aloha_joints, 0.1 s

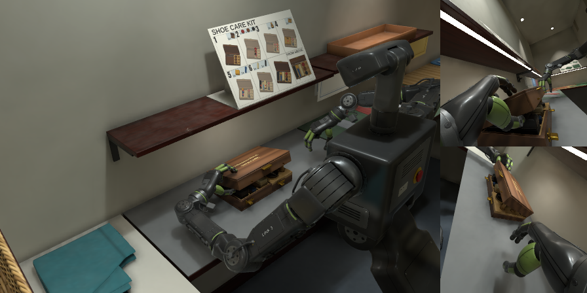R joints 88 86 -102 108 114 -41 -43, 419 -336 89, 6 8 -100, 63 77 10, 50, tips 15 14 124, 24 79 125, 7 79 125, -10 40 66, -22 38 59. L joints 32 24 -22 65 131 -76 -70, 499 88 106, -14 -90 -41, -35 43 -83, 54, tips 15 -12 124, 24 -81 125, 7 -81 125, -10 -40 66, -21 -39 60. Torso joints 393. Base. Camera -369 923 913, 65 -59 -48, -70 -72 -6
[0.555, 0.414, -0.380, 1.136, 2.291, -1.334, -1.226, 0.56, 0.015, -0.012, 0.124, 0.024, -0.081, 0.125, 0.007, -0.081, 0.125, -0.010, -0.040, 0.066, -0.021, -0.039, 0.060, 1.529, 1.496, -1.780, 1.893, 1.984, -0.715, -0.750, 0.52, 0.015, 0.014, 0.124, 0.024, 0.079, 0.125, 0.007, 0.079, 0.125, -0.010, 0.040, 0.066, -0.022, 0.038, 0.059, 0.393, 0.000, 0.000, 0.000]

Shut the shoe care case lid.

[0.557, 0.414, -0.382, 1.127, 2.280, -1.350, -1.256, 0.55, 0.015, -0.013, 0.124, 0.024, -0.081, 0.125, 0.007, -0.081, 0.125, -0.010, -0.040, 0.066, -0.021, -0.039, 0.060, 1.529, 1.496, -1.780, 1.893, 1.984, -0.715, -0.750, 0.53, 0.015, 0.014, 0.124, 0.024, 0.080, 0.125, 0.007, 0.079, 0.125, -0.010, 0.040, 0.066, -0.021, 0.038, 0.059, 0.393, 0.000, 0.000, 0.000]
